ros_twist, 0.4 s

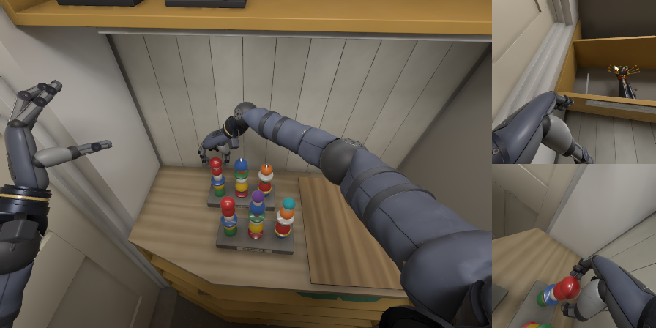R 677 -53 217, -1 0 -100, 39 92 0, 51, tips 15 14 125, 24 80 125, 7 80 125, -10 40 66, -21 39 59. L 517 183 554, 72 -69 -3, -41 -39 -82, 96, tips 15 12 123, 21 -106 124, 4 -106 125, -13 -107 122, -28 -104 102. Camera 127 -20 788, 66 -17 -73, -25 -97 0

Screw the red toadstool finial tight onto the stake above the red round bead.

right_twist: {linear: {x: 0.000, y: 0.003, z: 0.001}, angular: {x: 0.01, y: -0.01, z: 0.70}}
right_gripper: {position: 0.051}
right_thumb: {thumb_x: 0.000, thumb_y: 0.000, thumb_z: 0.000}
right_index: {index_x: 0.000, index_y: 0.000, index_z: 0.000}
right_middle: {middle_x: 0.000, middle_y: 0.000, middle_z: 0.000}
right_ring: {ring_x: 0.000, ring_y: 0.000, ring_z: 0.000}
right_little: {little_x: -0.001, little_y: 0.000, little_z: 0.003}
left_twist: {linear: {x: 0.000, y: 0.000, z: 0.000}, angular: {x: 0.00, y: 0.00, z: 0.00}}
left_gripper: {position: 0.096}
left_thumb: {thumb_x: 0.000, thumb_y: 0.000, thumb_z: 0.000}
left_index: {index_x: 0.000, index_y: 0.000, index_z: 0.000}
left_middle: {middle_x: 0.000, middle_y: 0.000, middle_z: 0.000}
left_ring: {ring_x: 0.000, ring_y: 0.000, ring_z: 0.000}
left_little: {little_x: 0.000, little_y: 0.000, little_z: 0.000}
